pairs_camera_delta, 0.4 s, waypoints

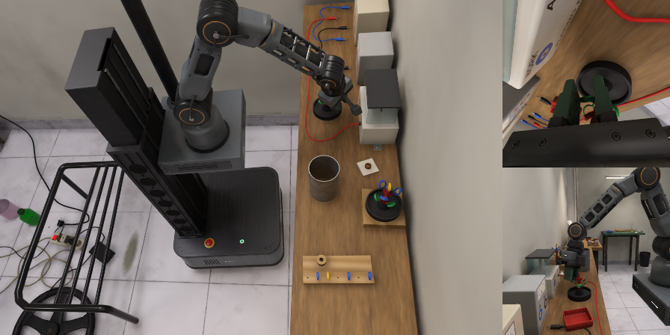R 280 -211 1211, 33 27 90, -67 75 2, 21. Base. Camera 1028, -15 -51 -84

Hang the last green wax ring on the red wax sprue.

position x=-3 y=+2 z=+7 rotation rx=+0.3 ry=-0.1 rz=+0.0 grip=-1 | base forward=+0 left=+0 turn_left=+0.0
